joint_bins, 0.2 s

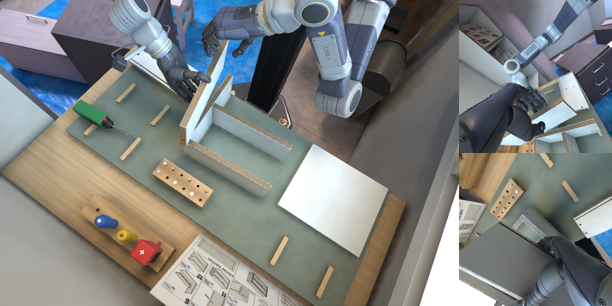R joints 39 69 -80 84 104 -72 121, 484 12 263, -12 98 -18, 3 -17 -98, 96, tips 15 -19 119, 21 112 121, 4 111 123, -12 111 119, -28 104 102. L joints 16 55 -34 110 69 -102 -11, 404 20 359, 6 -15 -99, -26 95 -17, 33, tips 15 -23 124, 21 -71 125, 4 -71 125, -12 -71 121, -28 -74 109. Torso joints 683. Base. Camera 786 240 840, -33 -14 -93, -55 83 7

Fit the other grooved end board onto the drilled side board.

128 128 128 128 128 128 128 255 128 128 128 128 128 128 128 128 128 128 128 128 128 128 128 124 143 116 114 137 129 131 88 128 128 128 128 128 128 128 128 128 128 128 128 128 128 128 127 128 128 128
